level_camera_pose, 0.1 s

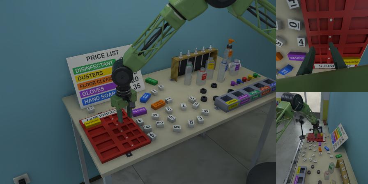R -71 662 836, 0 100 0, -74 0 -67, 43. Base. Camera 1540, -1 52 85, 100 2 0
R482665459500600500426500433043 B500500500

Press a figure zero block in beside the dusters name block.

R490665458500600500454500411043
